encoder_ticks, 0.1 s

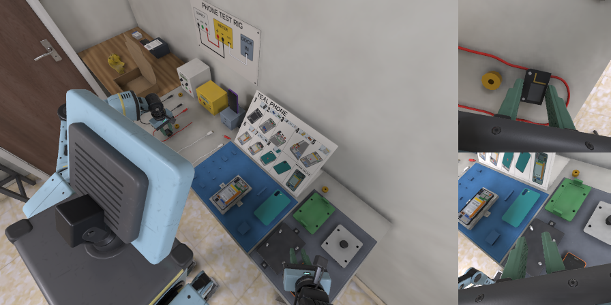R joints 88 111 -65 137 -75 43 -9, 370 -370 208, 58 40 -71, 57 -82 0, 22. L joints 124 63 -123 87 -82 70 -73, 502 458 33, 0 0 -100, -100 7 -1, 33. Torso joints 460. Base. Camera 191 -296 945, 38 37 -85, 64 -77 -5
3055,3306,1311,3611,1199,2542,1940,22,3455,2760,650,3037,1115,2841,1217,33,460,0,0,2048

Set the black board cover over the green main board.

3055,3306,1313,3611,1200,2543,1940,22,3483,2727,643,3093,1116,2848,1295,32,459,0,0,2048
